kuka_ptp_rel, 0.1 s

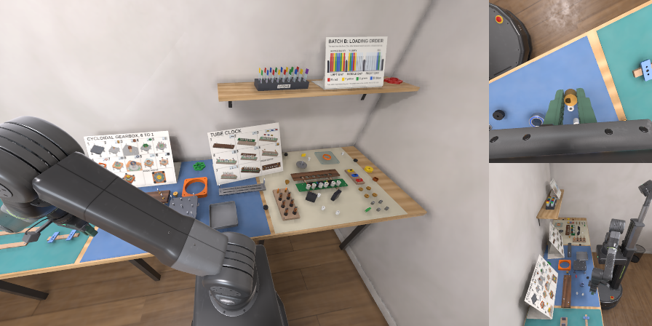R joints -73 51 72 0 57 -87, 294 535 104, 0 0 -100, 34 94 0, 18. Torso joints 495. Base. Head -9 41. Camera -87 -9 723, 74 -11 -66, -15 -99 0

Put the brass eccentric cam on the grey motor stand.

PTP_REL {A1 0.35, A2 -0.68, A3 0.99, A4 0.00, A5 -0.37, A6 3.69}
GRIP(0.4)
